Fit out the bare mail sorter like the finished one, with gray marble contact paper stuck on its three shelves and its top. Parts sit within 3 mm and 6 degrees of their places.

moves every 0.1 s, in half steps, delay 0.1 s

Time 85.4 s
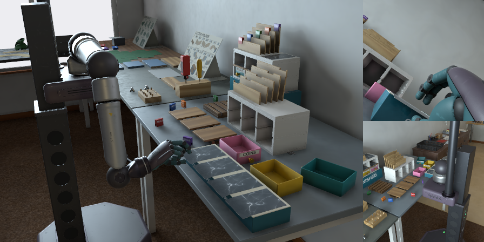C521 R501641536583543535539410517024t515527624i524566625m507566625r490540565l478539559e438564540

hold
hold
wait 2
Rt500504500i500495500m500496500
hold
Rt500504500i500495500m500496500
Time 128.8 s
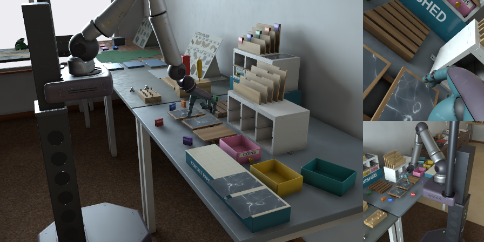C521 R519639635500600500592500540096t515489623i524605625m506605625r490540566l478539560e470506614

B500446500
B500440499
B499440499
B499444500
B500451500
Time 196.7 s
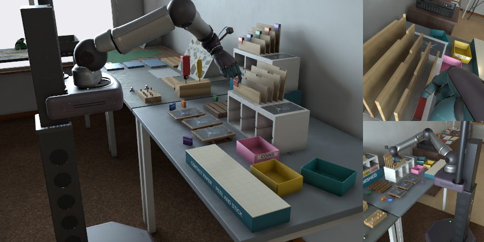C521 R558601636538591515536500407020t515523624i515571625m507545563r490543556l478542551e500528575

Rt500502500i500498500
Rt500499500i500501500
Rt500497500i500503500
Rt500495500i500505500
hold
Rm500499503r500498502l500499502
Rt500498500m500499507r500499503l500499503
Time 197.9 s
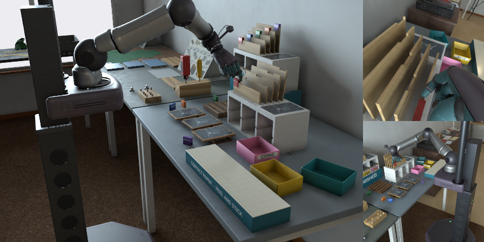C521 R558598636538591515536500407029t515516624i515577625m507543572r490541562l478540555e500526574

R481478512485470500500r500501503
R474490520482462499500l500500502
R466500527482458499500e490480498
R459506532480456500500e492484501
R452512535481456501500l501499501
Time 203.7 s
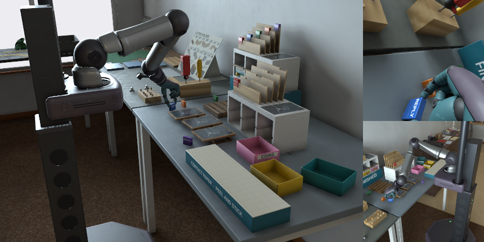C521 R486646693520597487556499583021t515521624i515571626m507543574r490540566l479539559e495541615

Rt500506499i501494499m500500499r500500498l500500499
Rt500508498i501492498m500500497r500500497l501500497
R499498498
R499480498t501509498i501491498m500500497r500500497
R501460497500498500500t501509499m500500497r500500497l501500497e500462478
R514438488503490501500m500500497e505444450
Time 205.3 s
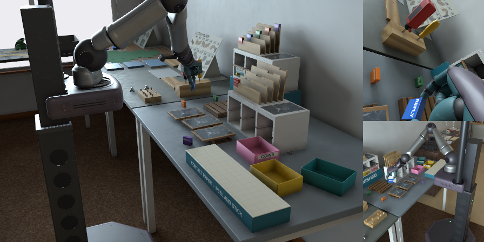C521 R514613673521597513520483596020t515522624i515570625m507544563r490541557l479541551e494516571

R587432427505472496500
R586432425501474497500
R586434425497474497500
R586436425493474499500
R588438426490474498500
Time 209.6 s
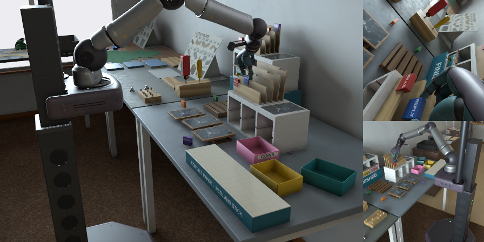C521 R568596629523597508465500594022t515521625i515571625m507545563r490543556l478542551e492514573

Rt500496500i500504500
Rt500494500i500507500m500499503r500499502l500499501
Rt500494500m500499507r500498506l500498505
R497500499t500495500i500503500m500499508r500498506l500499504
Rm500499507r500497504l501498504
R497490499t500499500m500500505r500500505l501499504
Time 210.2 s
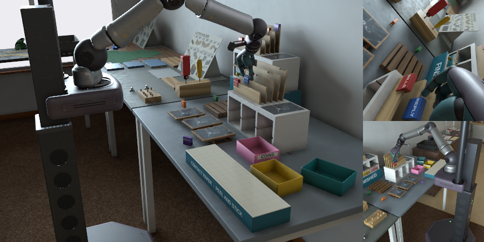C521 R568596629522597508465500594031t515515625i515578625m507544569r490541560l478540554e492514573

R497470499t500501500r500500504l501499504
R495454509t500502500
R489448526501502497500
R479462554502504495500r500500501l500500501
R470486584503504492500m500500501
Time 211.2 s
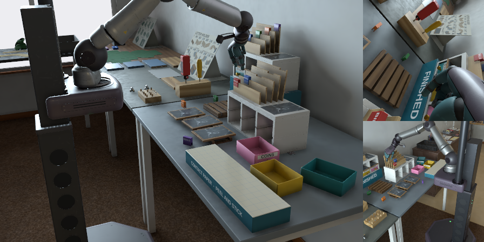C521 R561591651528595510468499595030t515516625i515578625m507544574r490540566l479539559e488508581

R462554611503506492500
R464558610
R465562610502504495500
R467564607502504495500e503532575
R468566606502504495500
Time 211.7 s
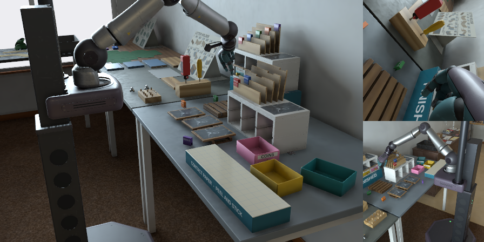C521 R553603676533594510471499596030t515516625i515578625m507544574r490540566l479539559e490513593

R468566604502504495500
R469570604502504495500
R469572604502504495500
R471576601500506496500
R473576598500506496500
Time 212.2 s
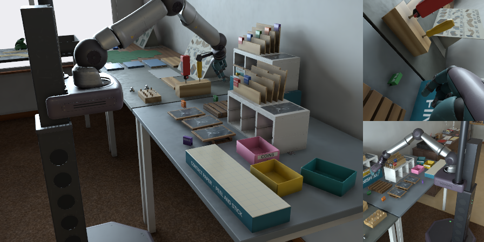C521 R547617698536593510474499597030t515516625i515578625m507544574r490540566l479539559e491523610

R476578592
R479574580500504496500
R484568561502504495500
R490550539
R494530518
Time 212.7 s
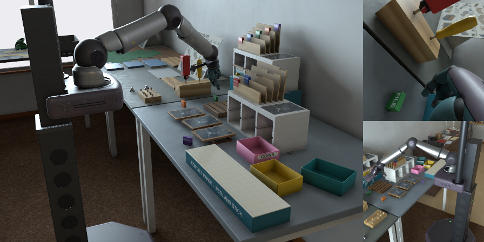C521 R543633717539592509477500597030t515516625i515578625m507544574r490540566l479539559e488538626

hold
hold
hold
hold
R501514497500496500500t500498500i500503500
R501528497500492500500
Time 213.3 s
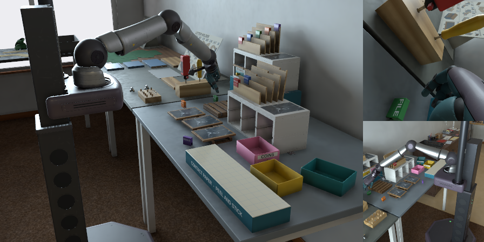C521 R542637720540591509478500598030t515516625i515578625m507544574r490540566l479539559e487542628

R503540497500490500500i500502500
R501540497500492500500
R500538496500494500500
R498534496
R499524498
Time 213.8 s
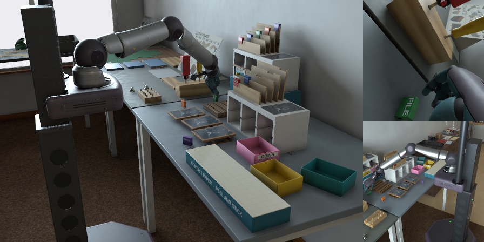C521 R543644720539591511473500596033t515514625i515580625m507544574r490540566l479539559e489549628

hold
hold
hold
Rt500505500i500495500
hold
Rt500505500i500495500
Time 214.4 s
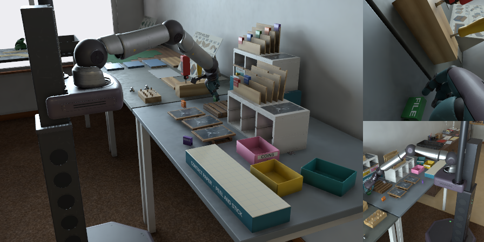C521 R543647720539591511472500596032t515514625i515579625m507544574r490540566l479539559e490552628

Rt500505500i500495500
Rt500504500i500495500
Rt500504500i500495500
Rt500504500i500495500
Rt500503499i500497499
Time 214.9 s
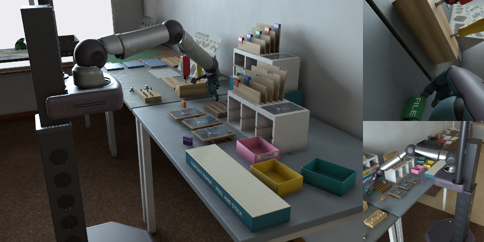C521 R543647720539591511472500596021t515521625i515572626m507544574r490540566l479539559e490552628

Rt500507499i501494499m500500498r500500498l500501498
Rt500509498i501492498m500500497r500500497l501500497
R499496498i501491498
R499478498t501509498m500500497r500500497l501500497
R500458494m500500497r500500497
R506434478i501492499m500500497l500500498
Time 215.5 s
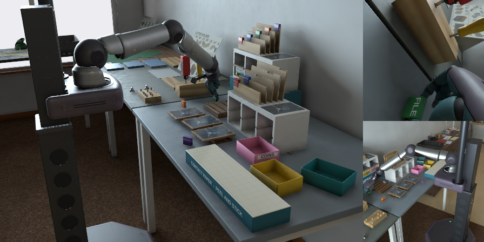C521 R543646720539591511472500596020t515522624i515571625m507544571r490540563l479539556e490551628

R515422459499498503500m500500497r500500497l500500498e500424474
R524410438497498503500
R527406424495498504500i501491498m500500497r500500497l500501498
R529404412495498504500
R529404408m500500497r499501498l500501498
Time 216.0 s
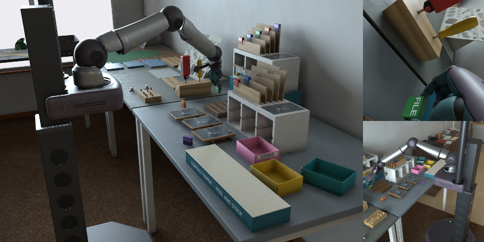C521 R546630712538592510471501596020t515523624i515571625m507544567r491540559l479540553e490536622

R531406407497496503500
R530406405
R532410404497498503500m500501498r500501499l500501499
R533412402497498503500
R534414399497498503500
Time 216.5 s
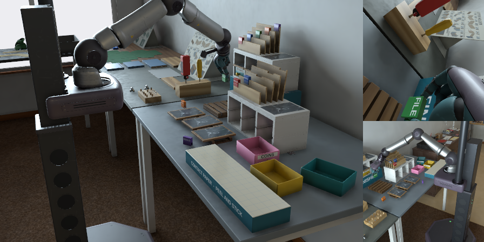C521 R552609692536593509469502595020t515522624i515571625m507544564r490541557l478541551e490520607

R533416397497498503500r500502499
R534420395497498503500
R535424392497498503500
R539430391496498502500
R540436388496496502500e490476454
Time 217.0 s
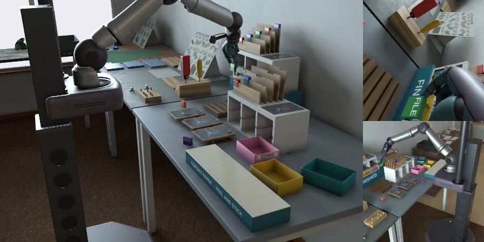C521 R560592671534594508468504595020t515522624i515571625m507545563r490543556l478541551e488510594

R543444385
R544450382
R547462379498498501500
R549474378498498501500
R550494380496496502500
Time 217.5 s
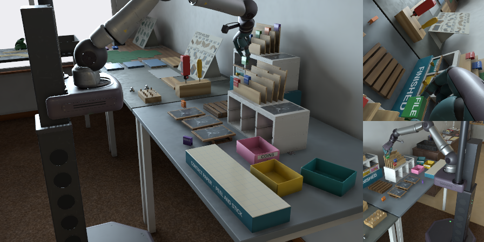C521 R569580647533594507466505594020t515522624i515571625m507545563r490543556l478541551e487507583

R549512389
R539530412
R527540439497498499500
R512532467
R505518485
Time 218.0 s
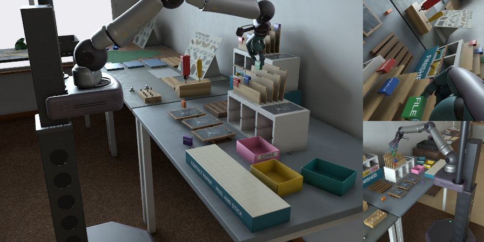C521 R579582626532594506464506593020t515522624i515571625m507545562r490543556l478541551e492513575

hold
hold
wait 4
R496500502
hold
hold
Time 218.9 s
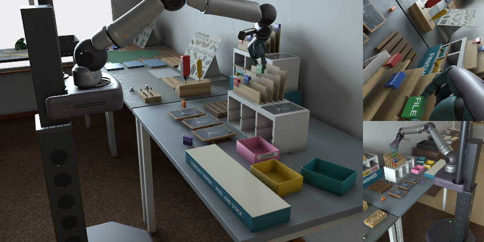C521 R580584624533594506464507593020t515522624i515571625m507545562r490543556l478541551e493514574

hold
R497502499
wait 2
R497514499496498500500
R497524499488498498500
R497530499488498498500
R496528500492500497500
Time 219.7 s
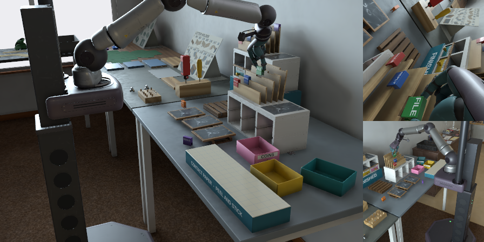C521 R580587624533594503463510592020t515522624i515571625m507545562r490543556l478541551e493515575

R494524500
R494518500
R494512502503500501500
R496508502505500502500
R497508499513500505500
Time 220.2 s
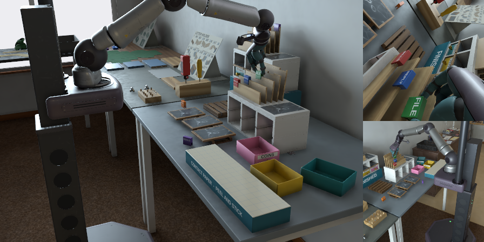C521 R579591624534594501463512592020t515522624i515571625m507545562r490543556l478541551e493515576

R498506494518502506500
R495506493519502503500
R491506493513502499500
R487506495508500492500
R486506493504500490500
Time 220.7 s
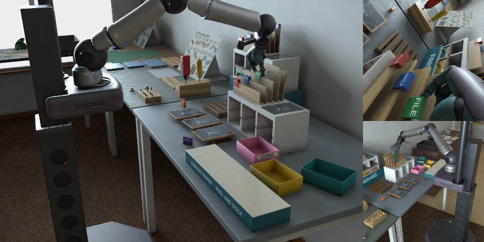C521 R578591624532594510464502593021t515522624i515570625m507545562r490543556l478541551e494517572

R486506493504500490500
R488506492504500490500
R491504495
R496502495
hold
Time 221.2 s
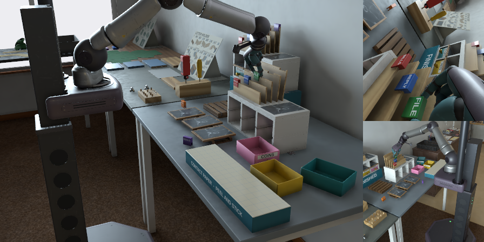C521 R576592623538591514464501593020t515522624i515571625m507545562r490543556l478541551e491513568

Rt500509499
hold
hold
Rt500504499i501496499
Rt501500500i500499500
Rt500498500i500502500
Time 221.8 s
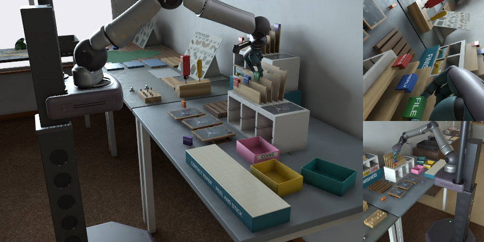C521 R577592622538591513464501593021t515522624i515571625m507545562r490543556l478541551e491513567

Rt500496500i500504500
Rt500495500i500505500
hold
Ri500504501
hold
Ri500503500
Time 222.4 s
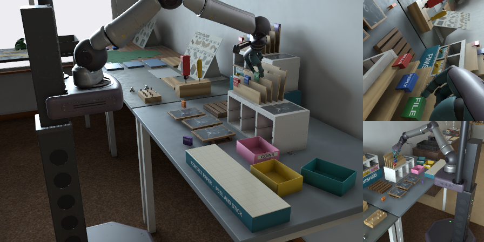C521 R577592622538591513464501593029t515516624i514576625m507545562r490543556l478541551e491513567

hold
hold
hold
R498490501
R498468501
R496456502502506499500i501500500m500499502r500499502l500499501
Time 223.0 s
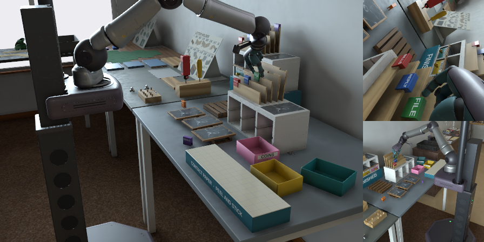C521 R577591622538591513464501593030t515516624i514578625m507545562r490543556l478541551e491513567

R494460502507516501500m500499506r500498504l500499503
R494472507511528506500r500499503l500498506
R493482514515536509500m500500506r500499506l501499505e475468502
R490486522516542508500m499500506r500499505e473466507
R486490528516544508500m499500505r500500504l501500502e469462509
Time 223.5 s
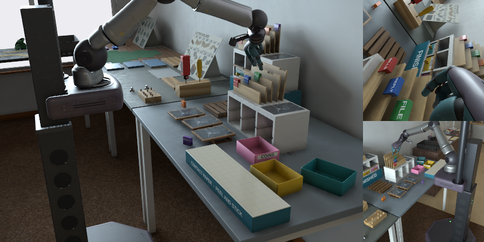C521 R576584624538592513477496597030t515516624i515578625m507544569r490541560l478539556e487508567

R483492533516544508500r500500502l500500502
R482496536516544508500m500500502r500500502
R479498539516546508500l500500502
R476500542515546509500
R474502546515546509500r500500501
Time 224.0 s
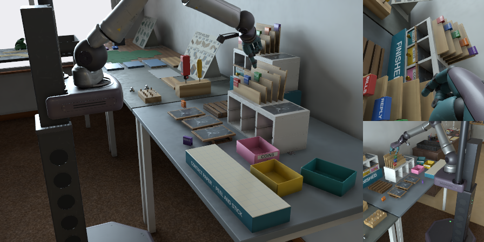C521 R573583630536593512510484598030t515516624i515578625m506544574r490541565l478539559e482501568

R472506546515546509500
R470510547515546509500
R469512550514544507500
R467514551514544507500
R463516552514546507500
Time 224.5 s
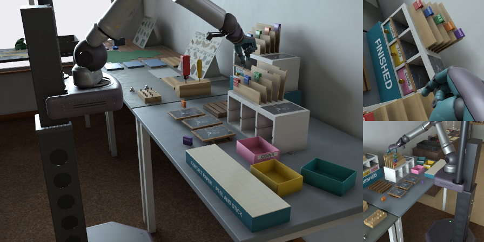C521 R568584641533594510543475587030t515516624i515578625m506544574r490541566l479539559e477496572

R461522551514546507500
R457524553514546507500
R455528553514546507500
R453532554514546507500e509508527
R450536556514546507500e512512534
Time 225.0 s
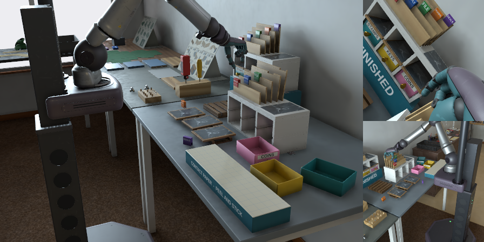C521 R560587652531595510570471565030t515516624i515578625m506544574r490541566l479539559e477496576

R447538555514546507500e513514542
R445538555514546507500e512514554
R442540554511546506500e513518562
R441542555511546506500
R438546554511546506500
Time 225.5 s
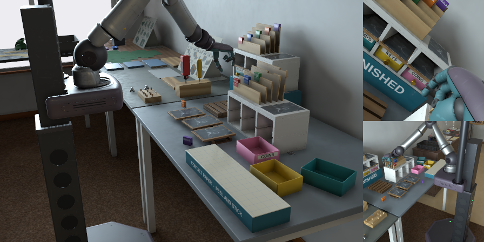C521 R549595664529595509589470535030t515516624i515578625m506544574r490541566l479539559e481500585

R438548554514546507500
R438548554514546507500
R435550553514546507500
R434550554514546507500
R433550552514546507500
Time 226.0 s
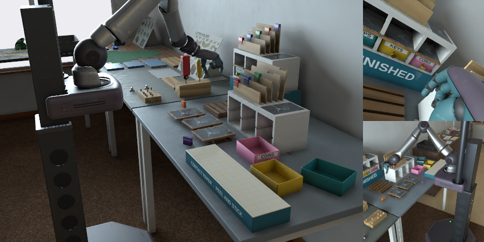C521 R536605676527596509596473500030t515516624i515578625m506544574r490541566l479539559e484508602

R433550552511546506500
R432552550511546506500
R431552548512546508500
R433552547514546507500
R434552545514546507500
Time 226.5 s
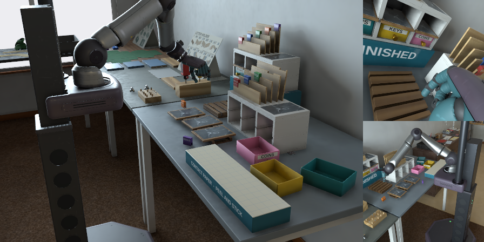C521 R522615688525596509592480466030t515516624i515578625m506544574r490541566l479539559e483520620

R436552544514546507500
R437550541512546508500
R442548537512546508500
R447548535512546508500
R454546530512546508500
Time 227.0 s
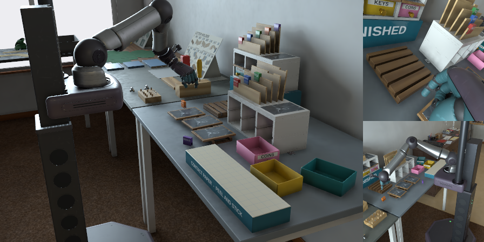C521 R509626697523597510575489435030t515516624i515578625m506544574r490541566l479539559e479533634

R461546525511546506500
R470540517511542506500
R480532510509534505500
R491522504506524504500
hold
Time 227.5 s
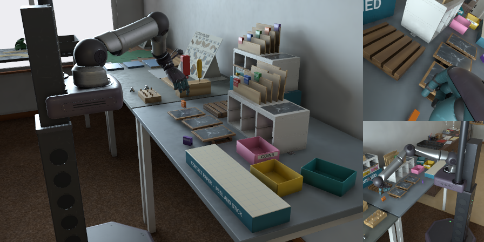C521 R501635703522597511551498414030t515516624i515578625m506544574r490541566l479539559e475546642

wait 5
R501500497
hold
hold
R499510498500506500500t500497500i500502501
R497522499500512500500
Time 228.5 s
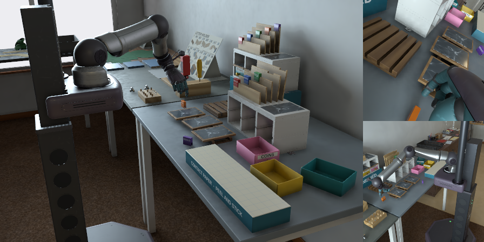C521 R501636703521597511547500412030t515516624i515578625m506544574r490541566l479539559e475548643

R496534500500516500500i500502500
R497540499502516499500
R497542497502512499500
R497540497
R499528498
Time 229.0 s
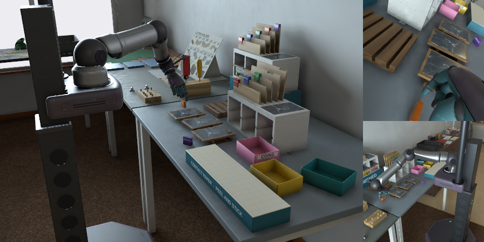C521 R500643703522597509538500408033t515513624i515580625m506544574r490541566l479539559e473554645

R499514498
R499504498500500500500
hold
hold
Rt500506500i500495500
hold
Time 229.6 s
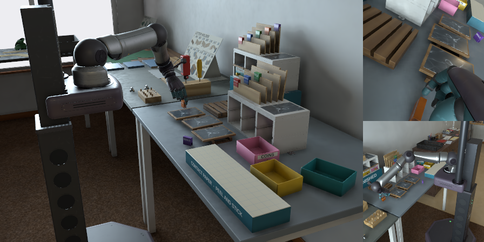C521 R500646703522597509537500407033t515513624i515580625m506544574r490541566l479539559e473557646

hold
Rt500504500i500496500
Rt500504500i500496500
Rt500504500i500496500
Rt500504500i500496500
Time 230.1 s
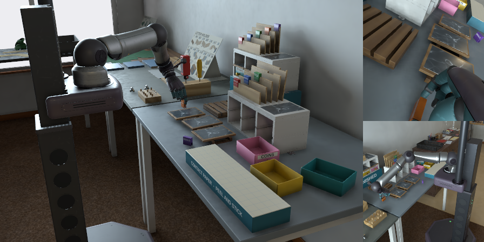C521 R500646703522597509537500407022t515521625i515573625m506544574r490541566l479539559e473557646

Rt500501500i500499500
Rt500504499i500497499m500500499
Rt501508498i501492498m500500497r500500497l500500498
R499488498i501492499l501500497
R501468497t501508498m500500497
R508444488m500500497r500500497l501501497
R524428470t500507499i500492499m500500497
R542420450m500500497r500500497l500500498
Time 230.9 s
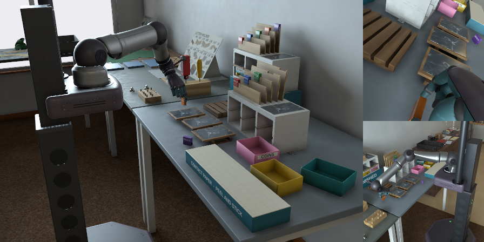C521 R501642703523597509537500407019t515523624i516572625m506544570r490541563l479540556e474554645

R559416434499500503500m500500497r500500497l500500498
R570416423
R576418416m500500497r500501497l500501498
R577420414
R579422413501500502500m500500497l500501498
